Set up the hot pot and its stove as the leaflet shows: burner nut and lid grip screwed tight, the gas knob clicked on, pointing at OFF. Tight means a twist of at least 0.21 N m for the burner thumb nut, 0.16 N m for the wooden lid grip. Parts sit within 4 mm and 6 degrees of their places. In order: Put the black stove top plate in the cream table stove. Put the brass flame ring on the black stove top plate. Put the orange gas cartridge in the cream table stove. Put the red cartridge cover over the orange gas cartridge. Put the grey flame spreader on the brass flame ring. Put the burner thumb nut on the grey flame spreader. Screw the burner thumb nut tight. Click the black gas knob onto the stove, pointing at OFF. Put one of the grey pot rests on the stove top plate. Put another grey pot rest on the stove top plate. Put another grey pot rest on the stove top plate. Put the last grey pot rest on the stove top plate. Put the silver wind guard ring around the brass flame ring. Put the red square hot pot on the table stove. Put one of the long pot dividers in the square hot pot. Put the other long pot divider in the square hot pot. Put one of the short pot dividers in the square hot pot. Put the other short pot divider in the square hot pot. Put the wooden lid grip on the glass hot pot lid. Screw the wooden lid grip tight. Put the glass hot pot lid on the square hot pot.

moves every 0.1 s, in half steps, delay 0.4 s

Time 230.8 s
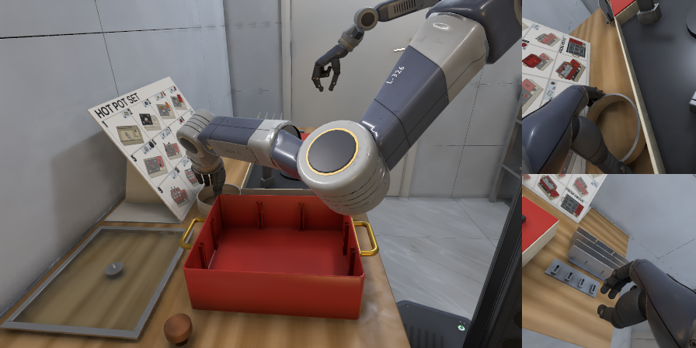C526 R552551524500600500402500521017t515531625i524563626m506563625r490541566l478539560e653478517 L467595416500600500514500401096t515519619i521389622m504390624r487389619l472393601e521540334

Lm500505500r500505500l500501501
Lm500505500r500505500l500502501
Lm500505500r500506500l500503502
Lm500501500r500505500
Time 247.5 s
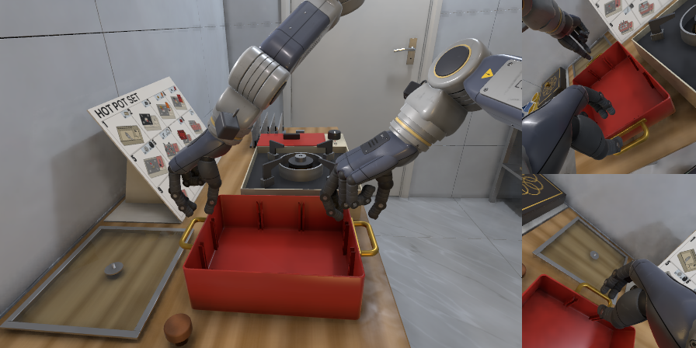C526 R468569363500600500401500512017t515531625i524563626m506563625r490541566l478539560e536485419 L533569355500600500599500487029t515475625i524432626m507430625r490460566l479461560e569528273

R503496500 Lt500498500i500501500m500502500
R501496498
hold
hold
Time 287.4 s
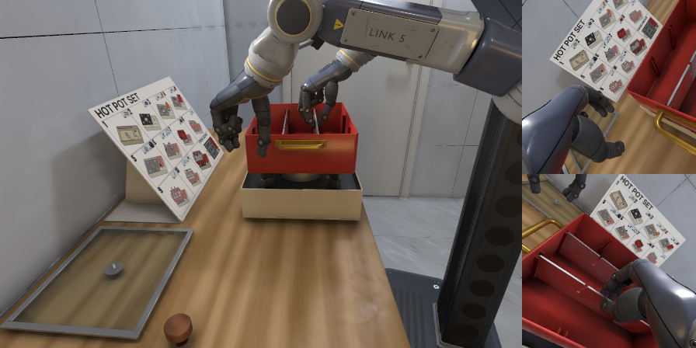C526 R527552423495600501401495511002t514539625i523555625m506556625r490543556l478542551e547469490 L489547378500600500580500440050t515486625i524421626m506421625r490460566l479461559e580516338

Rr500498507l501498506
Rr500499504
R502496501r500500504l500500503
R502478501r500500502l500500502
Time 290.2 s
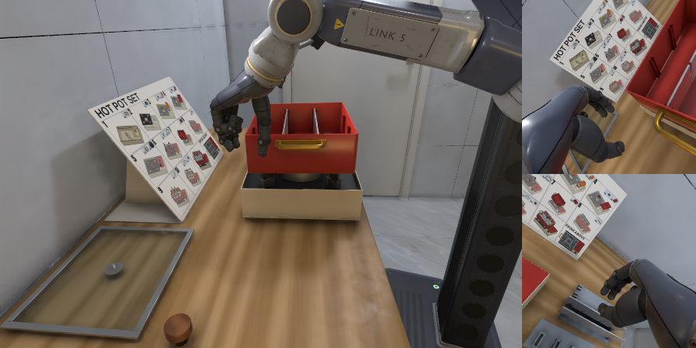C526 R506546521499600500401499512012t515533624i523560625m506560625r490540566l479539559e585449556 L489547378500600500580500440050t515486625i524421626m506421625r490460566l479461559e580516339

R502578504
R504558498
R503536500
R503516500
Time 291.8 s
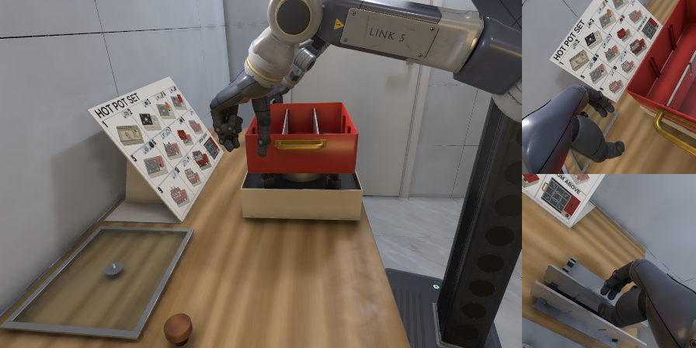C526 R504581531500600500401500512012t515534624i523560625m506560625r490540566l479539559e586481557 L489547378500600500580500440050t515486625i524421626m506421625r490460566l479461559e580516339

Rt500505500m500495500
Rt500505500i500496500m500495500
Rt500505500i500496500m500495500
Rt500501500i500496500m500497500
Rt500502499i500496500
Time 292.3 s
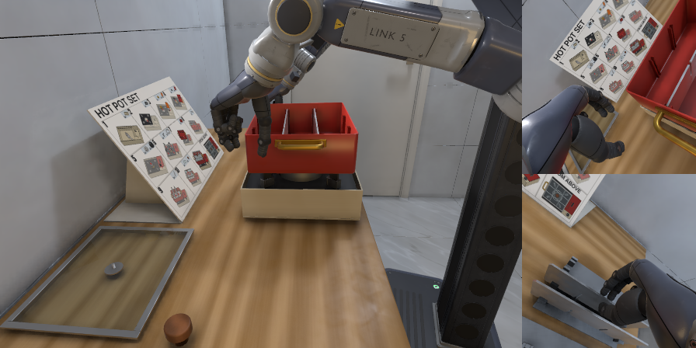C526 R504581531500600500401500512004t515538624i523557625m506556625r490540566l479539559e586481557 L489547378500600500580500440050t515486625i524421626m506421625r490460566l479461559e580516338

Rt500509497i500498499m500496498r500500499
Rt501516495i499496498m499494497r500500497l500500497
Rt502520493i498494497m499492496
Rt502518493m499491495r500500497
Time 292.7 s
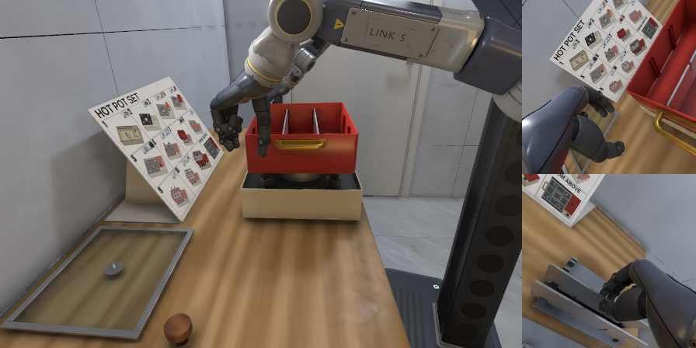C526 R504580531500600500401500512001t515538625i524554626m506554626r490540566l479539559e586481557 L489547378500600500580500440050t515486625i524421626m506421625r490460566l479461559e580516338

Ri498492497r500500497l501500498
Rr500500497l501501498
Rm499490495r500500497l501501498
Rr500500497l500500498
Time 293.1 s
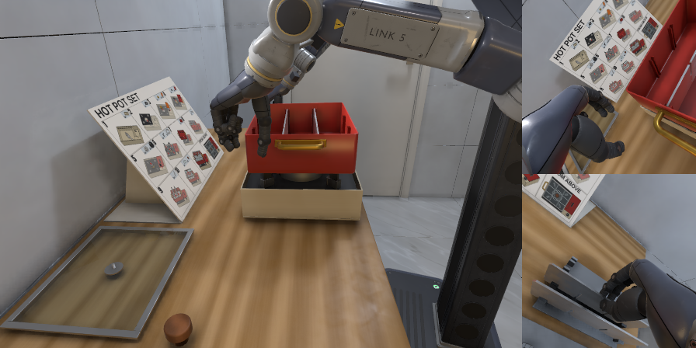C526 R504581531500600500401500512000t515541625i523554625m506554626r490540564l479540557e586481557 L489547378500600500580500440050t515486625i524421626m506421625r490460566l479461559e580516338

hold
Rr500501497l500500498e509514502
Re526538505
Re535552504
R503498500r499501499l500501499e536554499
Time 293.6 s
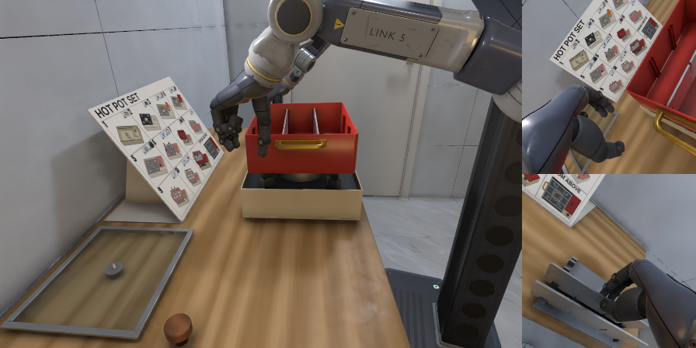C526 R504581531500600500401500512000t515541624i523554625m506554626r490540559l479540554e586481557 L489547378500600500580500440050t515486625i524421626m506421625r490460566l479461559e580516338

Re535556494
Re533556490
Rr500501499l500501499e532560484
Re531562478
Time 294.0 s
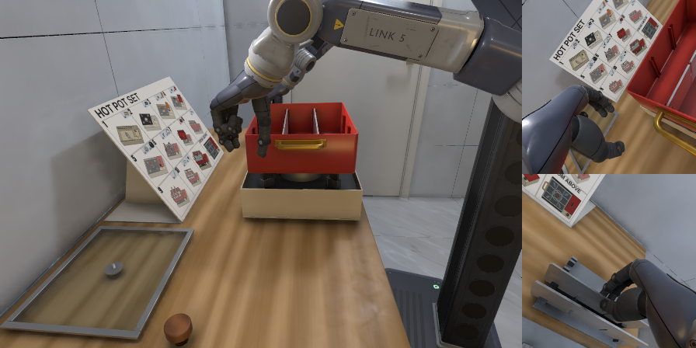C526 R504581531500600500401500512000t515541624i523554625m506554626r490541557l479540552e593491558 L489547378500600500580500440050t515486625i524421626m506421625r490460566l479461559e580516338

Re528560473
Re524558468
Re521556466
Re517554460
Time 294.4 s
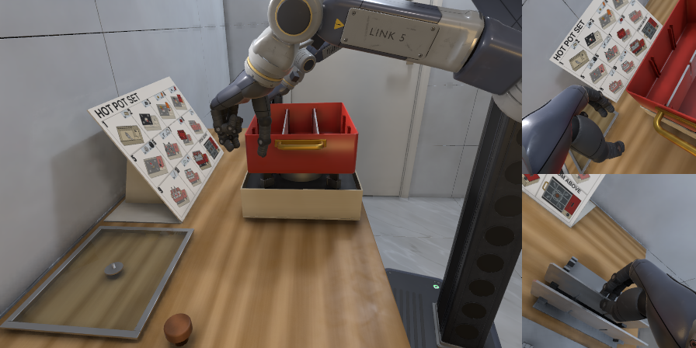C526 R504581531500600500401500512000t515541624i523554625m506554626r490542556l478542551e601504555 L489547378500600500580500440050t515486625i524421626m506421625r490460566l479461559e580516338

Re515552456
Re510548453
Re506544452
Re504540451
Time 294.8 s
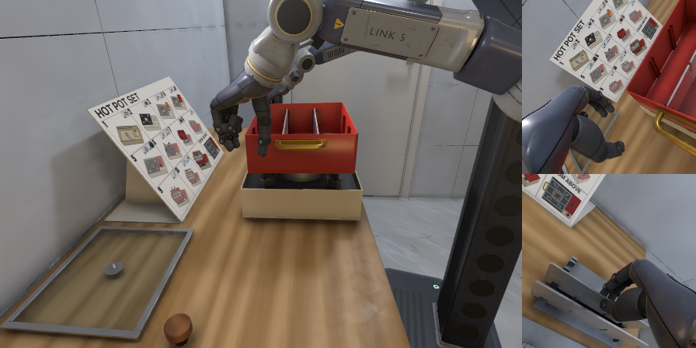C526 R504581531500600500401500512000t515541624i523554625m506554626r490542556l478542551e606517547 L489547378500600500580500440050t515486625i524421626m506421625r490460566l479461559e580516338

Re502536451
Re497532450
Re496528452
Re495524454
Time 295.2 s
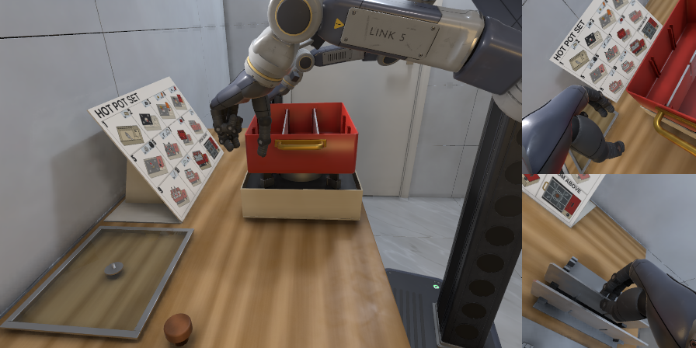C526 R504581531500600500401500512000t515541624i523554625m506554626r490542556l478542551e609527537 L489547378500600500580500440050t515486625i524421626m506421625r490460566l479461559e580516339

R503492500e493518462
R503476500e493508482
R502454501
R502428501
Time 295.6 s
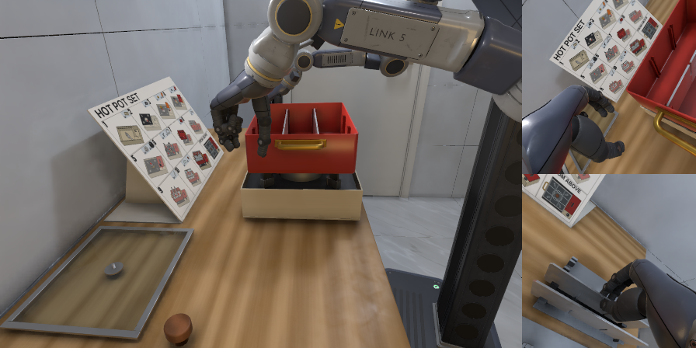C526 R504581531500600500401500512000t515541624i523554625m506554626r490542556l478542551e608533526 L489547378500600500580500440050t515486625i524421626m506421625r490460566l479461559e580516339

R503410500
R502400501
R501396498
R501394496e468466539
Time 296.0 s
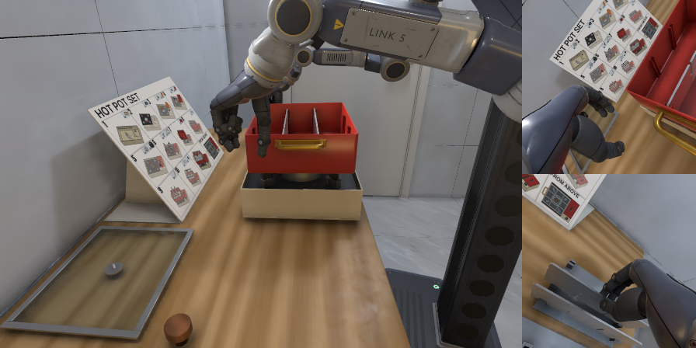C526 R504573531500600500401500512000t515541624i523554625m506553626r490542556l478542551e607534524 L489547378500600500580500440050t515486625i524421626m506421625r490460566l479461559e580516338

R503396490498496499500
R505400476498488499500
R508408459500482500500
R509422442500474500500
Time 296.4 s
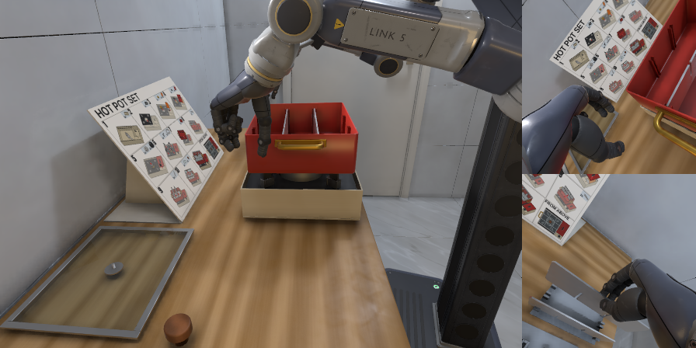C526 R504551531499600500401499512000t515541624i523554625m506553626r490542556l478542551e602529531 L489547378500600500580500440050t515486625i524421626m506421625r490460566l479461559e580516339

R510440427500468500500
R511458423500466500500
R511474423499464502500t501517494i498491496r500501500
R511486423499464502500e481492498
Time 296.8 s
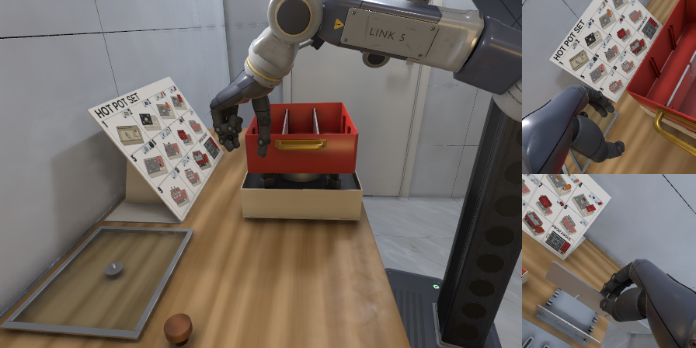C526 R505530524500600500400500501000t515541624i523554625m506553626r490542556l478542551e594522536 L489547378500600500580500440050t515486625i524421626m506421625r490460566l479461559e580516339

R511494423499464502500e482494497
R511498423499466502500
R512498421499466502500
R512498421499464502500
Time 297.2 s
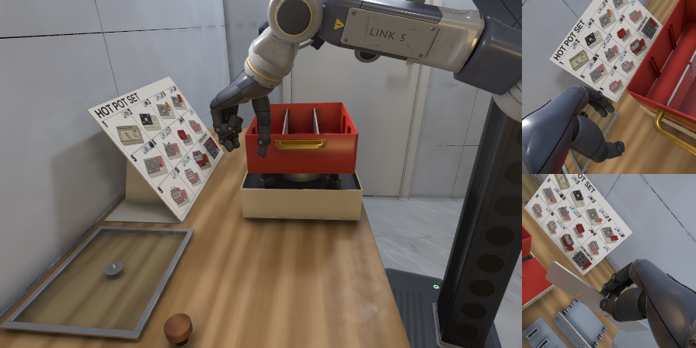C526 R507522504499600500404499471000t515541625i523554625m506553626r490543556l478542551e588519536 L489547378500600500580500440050t515486625i524421626m506421625r490460566l479461559e580516339

R511498423497464500500
R511498423497466500500
R512500424499466502500
R512500424499466502500
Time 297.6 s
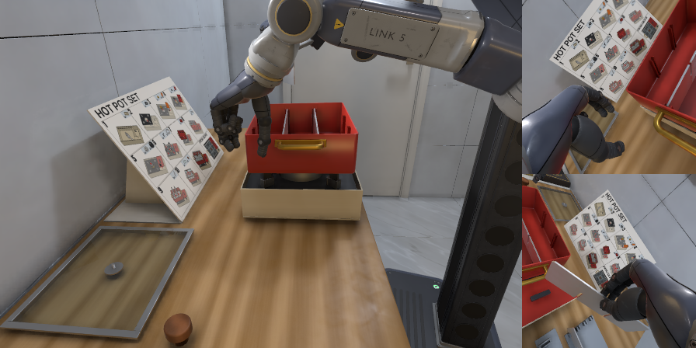C526 R509522486498600499416498446000t515541625i523554625m506553626r490543556l478542551e584518533 L489547378500600500580500440050t515486625i524421626m506421625r490460566l479461559e580516338

R511498423499466502500
R511496423499464502500e466480479
R512498424497464500500
R512498424497466500500
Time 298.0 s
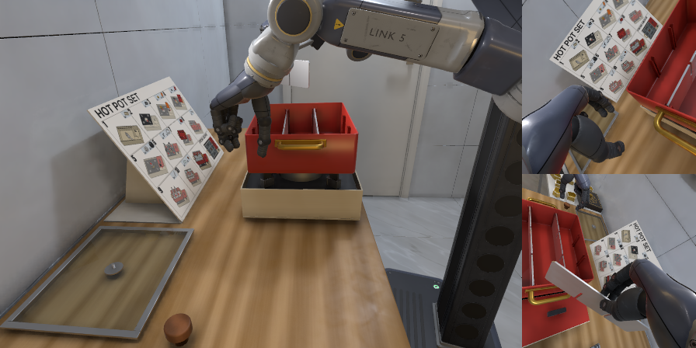C526 R511522469498600498433497426000t515541625i523554625m506553626r490543556l478542551e577516529 L489547378500600500580500440050t515486625i524421626m506421625r490460566l479461559e580516338

R512498421497466500500
R511498423499464502500
R512498424499464502500
R512498424497466500500
